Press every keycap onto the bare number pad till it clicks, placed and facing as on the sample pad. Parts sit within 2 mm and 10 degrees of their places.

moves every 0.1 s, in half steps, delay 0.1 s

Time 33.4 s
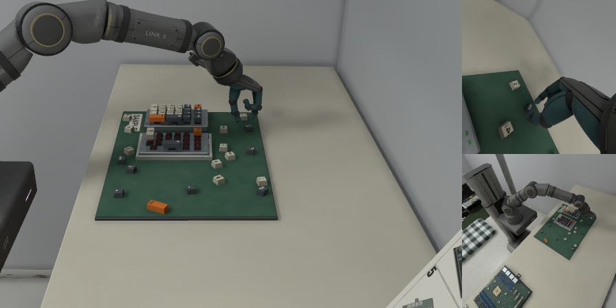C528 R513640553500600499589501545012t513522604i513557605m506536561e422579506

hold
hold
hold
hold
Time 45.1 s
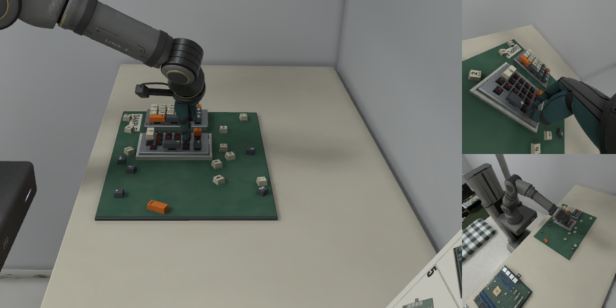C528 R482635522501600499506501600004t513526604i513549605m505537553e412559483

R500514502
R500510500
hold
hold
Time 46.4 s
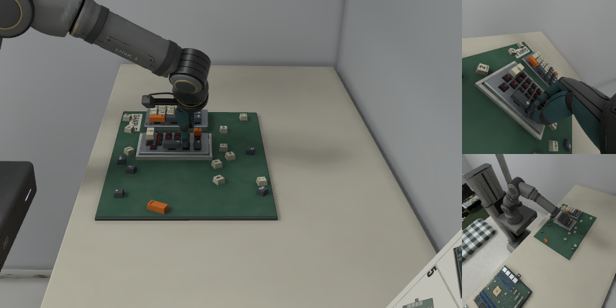C528 R481640523500600500497500600004t513526604i513549605m505537553e415562483

R500518498
R500518498
R500518498
hold
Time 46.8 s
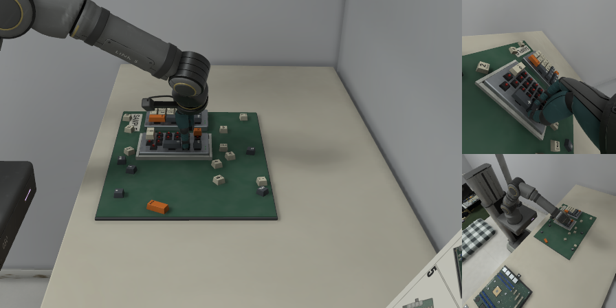C528 R482641523500600500497500600004t513526604i513549605m505537553e415562483

hold
R500506498t500509498i501492498
R500496498t500503499i500498499
R500494498t500499500i500501500
R500490498t500499500i500501500
R500478498t500498500i500501500
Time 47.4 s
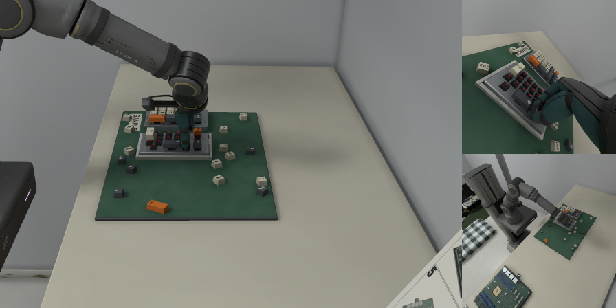C528 R481641523500600500497500600006t512525605i513551605m505537553e415562483

R501466494t500498500i500502500
R495468475500506500500t501496500i500505500m500500501
R489478448500512500500t500497500m500498503
R481488406500522500500m500499506
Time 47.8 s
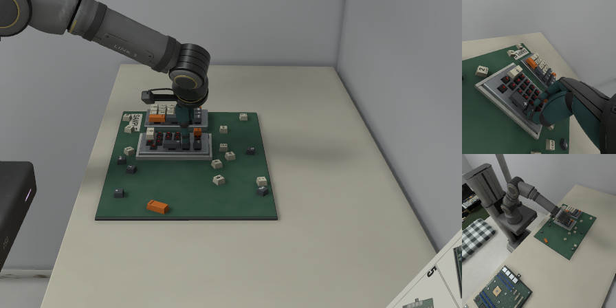C528 R481637522500600500498500600009t512523605i513553605m505537553e414561483

R474494371502532500500m500500504
R467502346502538500500i500501500m500500504
R465512333500542500500m500499503
R465516331500542502500t500501500m500499503
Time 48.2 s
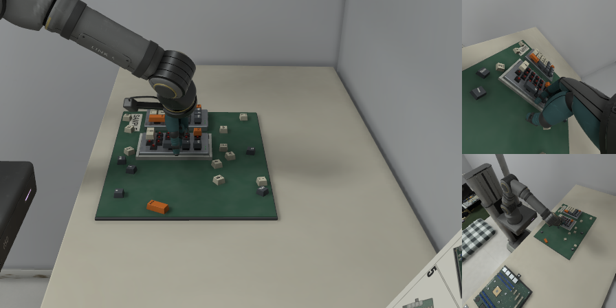C528 R478635505500600500513500599013t513521605i513557605m505536558e407556477

R465518335500540502500m500500502
R471518359500534502500
R477518390498528500500m500501501
R489520434
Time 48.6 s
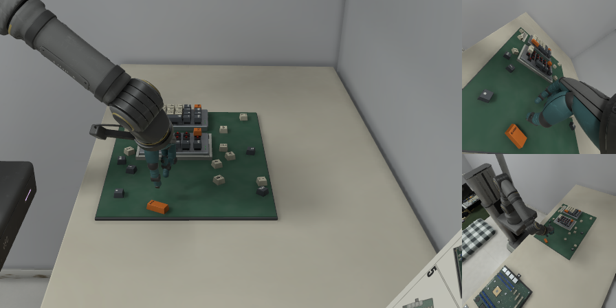C528 R473638480500600501534499594012t513522605i513557605m505535561e401553471

R500520470m500501501
R507518493500504502500
hold
hold
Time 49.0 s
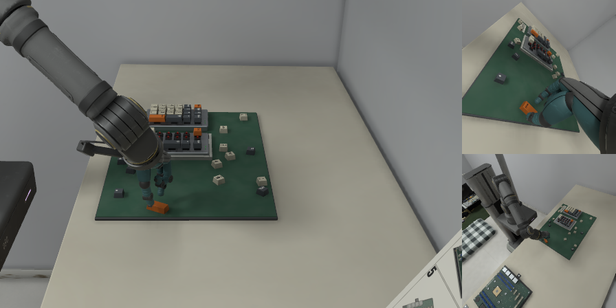C528 R472641472500600500541500591012t513522605i513557605m505536562e401554470

R502502500
hold
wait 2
R502508500
R502514500
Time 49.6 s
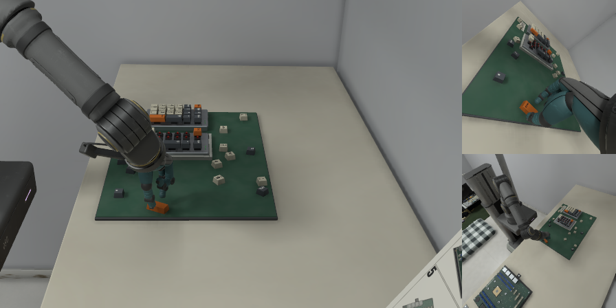C528 R473642472500600500541500591012t513522605i513557605m505536562e402554470

R502518500
R500516500
hold
hold
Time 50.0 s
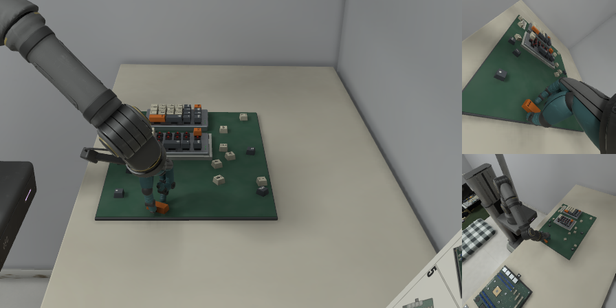C528 R473644472500600500541500591012t513522605i513557605m505536562e404554469

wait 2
Rt500503500i500497500
R502500500500498500500t500505500i500495500
Rt500505500i500495500
Rt500505500i500495500
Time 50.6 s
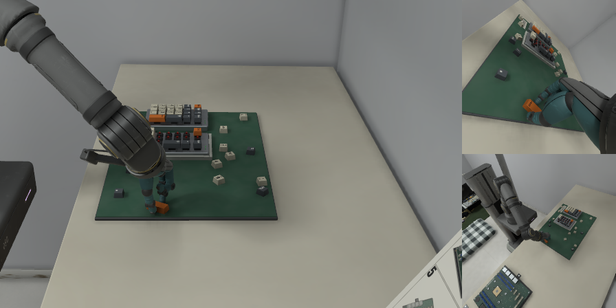C528 R473645472500600500541500591009t513524605i513555606m505536562e404555469

Rt500505500i500494500
R500498498t500502499i500497499
R500492498t501506498i501494498m500500499
R500484500500504500500t501510496i502490496m500500497
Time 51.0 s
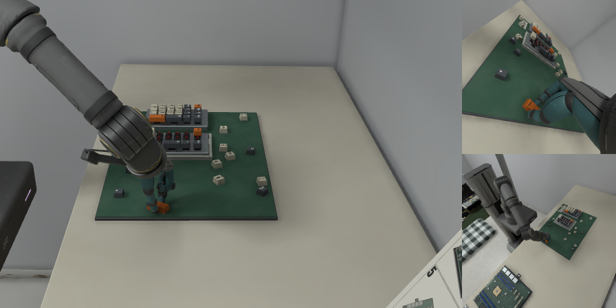C528 R473645472500600500541500591005t513527605i513552606m505536562e404555469

R499470506500512500500t501511496i502490496
R498460516500526500500t501511496i502489496m500500497
R495464534500550500500t501511497m500500497
R493474550500576498500
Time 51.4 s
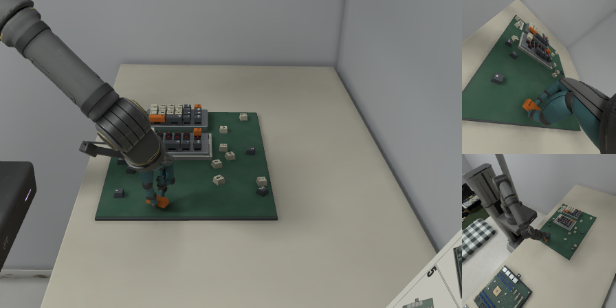C528 R473641473500600500545500589003t513527604i514551605m506537559e401553470

R492486559500592498500m500500497
R489492563500598500500
R490496559500596500500
R491496551500582498500i501490497m500500498
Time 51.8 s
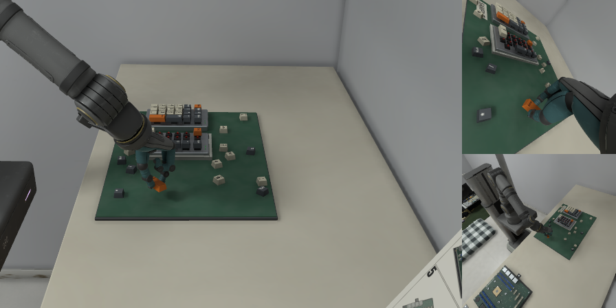C528 R471638481499600499579501561003t513527604i514551605m506537556e388549473

R496494544501568496500
R497494538503558496500
R499496536502554498500m500501498
R497496536502552498500
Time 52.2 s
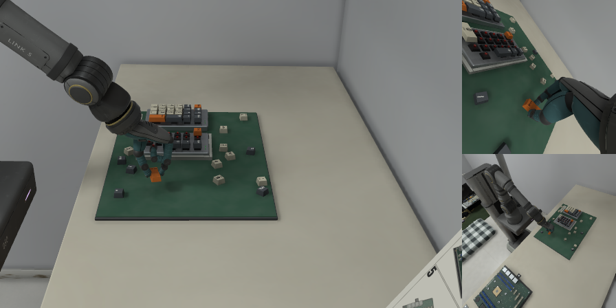C528 R470638489499600499597501524003t513528604i513551605m506537554e380548475

R497498538502556498500
R496496540500562498500
R498494542500568498500
R500492544498574498500
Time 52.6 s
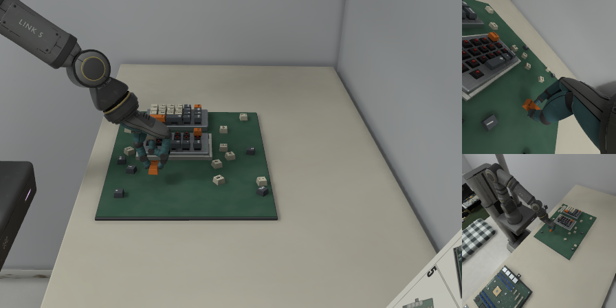C528 R468638495499600500600501495004t513528604i513551605m506538553e379548477

R498484554501590496500
R494474568501610496500
R491474579501628496500
R490484587500636498500
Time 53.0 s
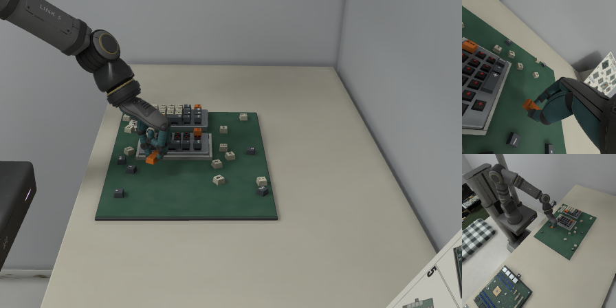C528 R468636503499600500587501452004t513528604i513551605m506538553e386549478

R488496583498632500500
R487504577498622502500
R488508559498598502500
R490510541498570502500
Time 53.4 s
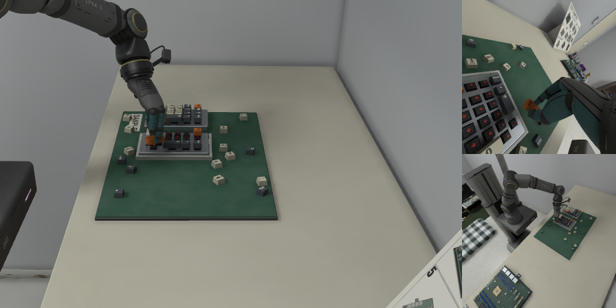C528 R466634517500600501535501406004t513528604i513551605m506538553e407557485

R493512523498542500500
R496516512
R499516504500508500500
R500512500
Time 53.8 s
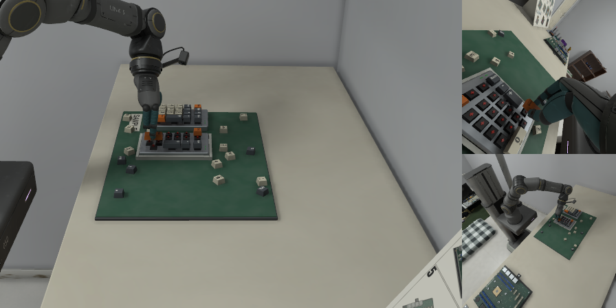C528 R465636522500600499504499400004t513528604i513551605m506538553e415563490

hold
R500502498
hold
hold
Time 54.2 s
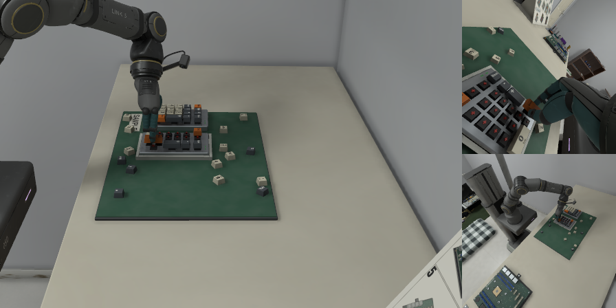C528 R465637522500600499503499400004t513528604i513551605m506538553e415564491

R502504498
R502508498502498500500
R502512498
R500512498
R500514498
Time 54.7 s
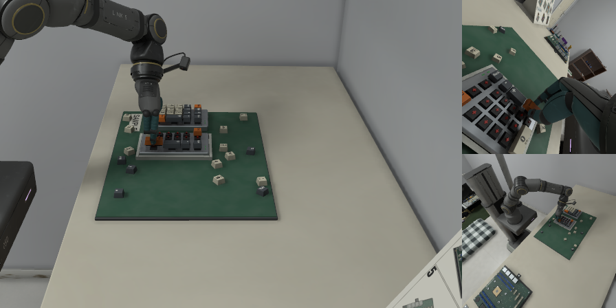C528 R465639522500600500504500400004t513528604i513551605m506538553e415564491

R500514498
R500516498
R500518498
R500518498
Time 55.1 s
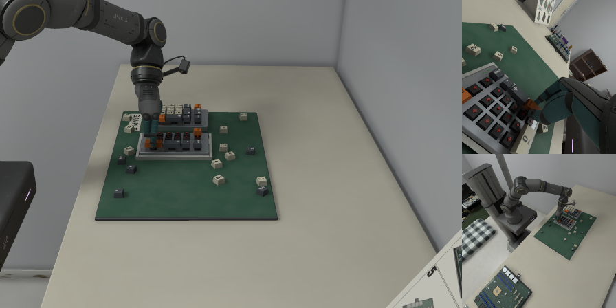C528 R465640522500600500504500400004t513528604i513551605m506538553e416564491

R500518498
hold
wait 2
R502504498t501505499i501494499
R502496498t500500501i500499500
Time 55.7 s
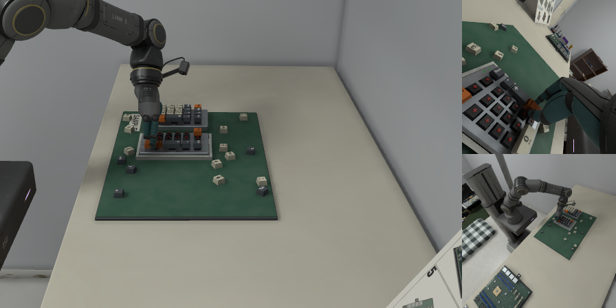C528 R465641522501600500504500400004t513528604i513551605m506538553e416565491

R502492498t500499500i500501500
R500490498t500499500i500502500
R500478498t500498499
R494466497i500503500
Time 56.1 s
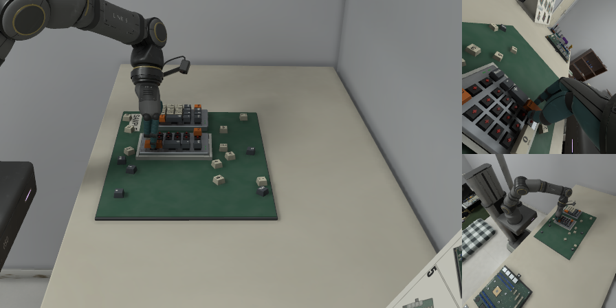C528 R465640522500600500504500400007t512526605i513553606m506538553e416564491

R472468484500496500500t501497500i500503500
R446480470500492500500m500499504
R423494457500488500500m500500505
R420502452500488500500t500498500i500501500m500500506
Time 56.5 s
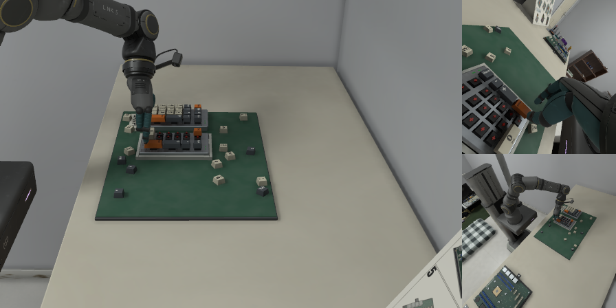C528 R460636520500600500507500400011t513523604i513556606m506537554e412561489

R439516463m500500502
R465528477m500500502
R484532486m500500502
R491528489
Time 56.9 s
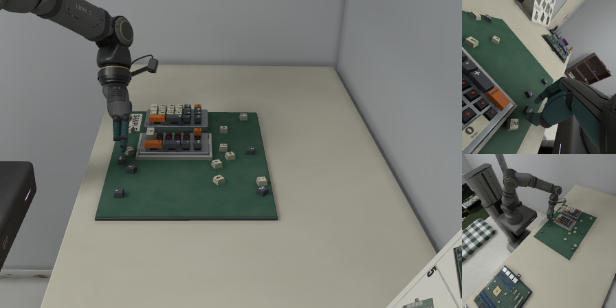C528 R451638514501600500511500401013t513522604i513557606m506537558e402555485

R493520489
R497512492m499500502
hold
hold
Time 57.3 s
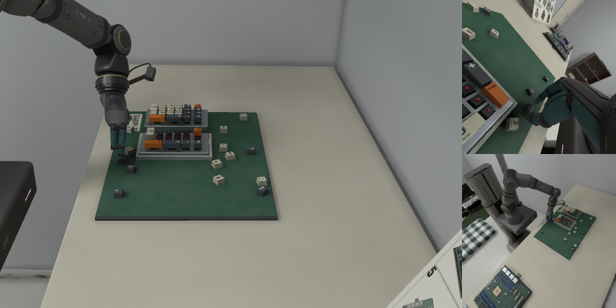C528 R450642513500600500511500401013t513522604i513557606m505537561e403555485

R500500498m500500501
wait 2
R500508498500498500500
R500514498
R500518498
R500514498
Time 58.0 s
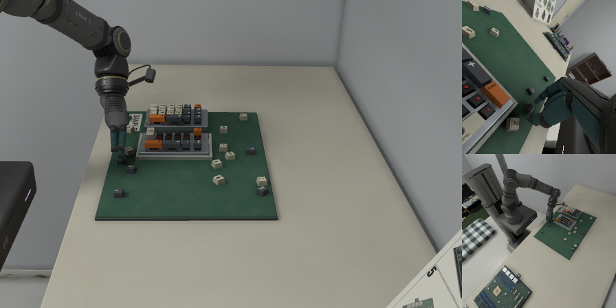C528 R450643513500600500512500401013t513522604i513557606m505537562e403555485

R500510498
hold
hold
hold
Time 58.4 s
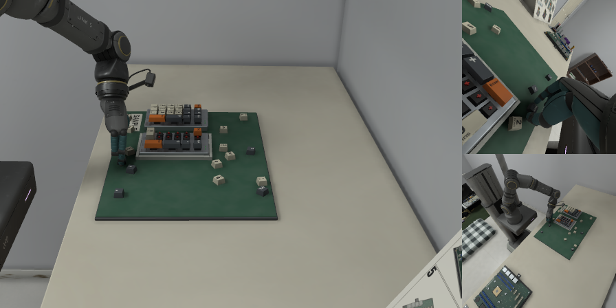C528 R450645513500600500512500401013t513522604i513557606m505537562e404556486

hold
Rt500505500i500494499
hold
Ri500494500
Rt500504500i500496500
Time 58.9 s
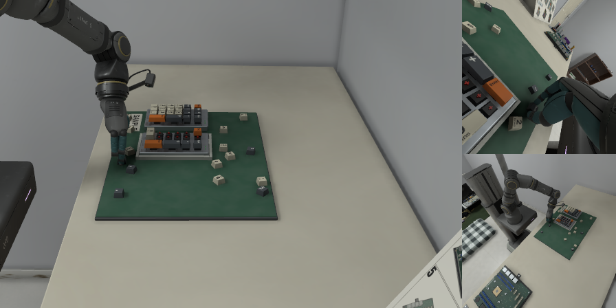C528 R450645513500600500512500401007t513525604i513552605m505537562e404556486

Rt500499500i499500500
Rt500504499i500496499
R500492498t500508497i501493497m500500497
R502480500500498500500t501511497i502490497
R504452503500490500500
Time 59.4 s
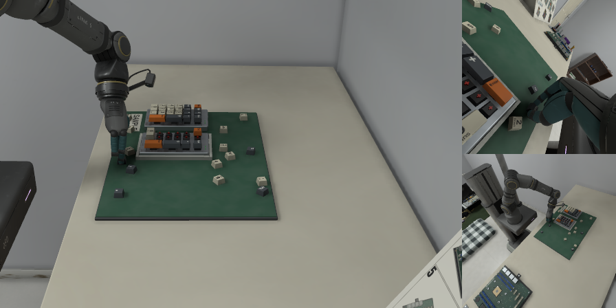C528 R450645513500600500512500401005t513526604i513551605m505537562e404555486

R509432505500478500500t501510497i502490497m500500497
R519438511500454500500
R526458518498428500500m500500497
R537478525498400500500
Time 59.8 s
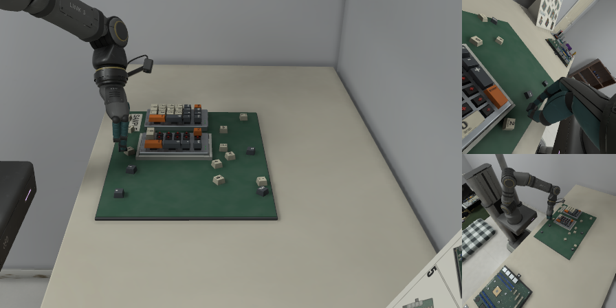C528 R451636514500600500522500402004t513527604i514550605m505537558e399553484

R544488532498380500500
R547492537500366500500m500500498
R549496539500360500500
R549496539500356500500
